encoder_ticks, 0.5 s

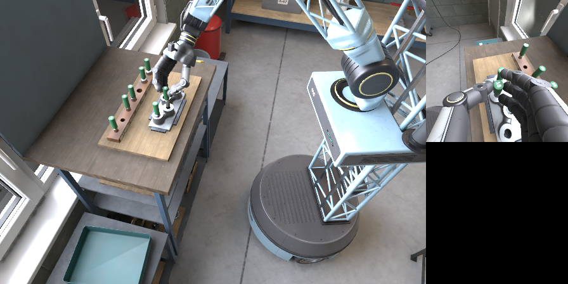R joints 4 40 -33 114 -97 -70 125, 697 -124 1005, 44 61 -66, 81 -58 0, 17, tips 0 -19 175, 30 15 176, 0 21 178, -30 14 177. Torso joints 537. Base. Camera 591 679 1771, -5 -59 -81, -100 6 2
2089,2498,1676,3350,940,1256,3470,17,0,-19,175,30,15,176,0,21,178,-30,14,177,537,0,0,2048

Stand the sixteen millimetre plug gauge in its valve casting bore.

2093,2510,1682,3352,951,1259,3456,2,0,-15,173,30,15,177,0,15,176,-30,15,176,537,0,0,2048
